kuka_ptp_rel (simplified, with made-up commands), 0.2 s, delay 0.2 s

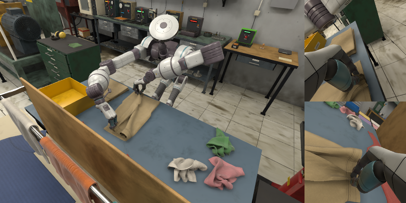R joints 117 13 -72 59 97 -67 -38, 913 122 41, 1 3 -100, 19 98 3, 0, tips 23 51 151, 31 69 154, 6 65 152. L joints -13 140 43 137 96 -19 5, 497 15 40, -1 -2 -100, -17 98 -2, 0, tips 22 -52 151, 28 -70 154, 6 -67 152. Torso joints 267. Base. Camera 1371 751 825, -65 -45 -61, -60 80 5

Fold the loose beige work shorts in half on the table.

R: PTP_REL {A1 0.01, A2 -0.01, A3 0.02, A4 -0.06, A5 0.02, A6 -0.02, A7 -0.04}
L: PTP_REL {A1 -0.08, A2 -0.08, A3 0.07, A4 -0.09, A5 0.20, A6 -0.10, A7 -0.27}
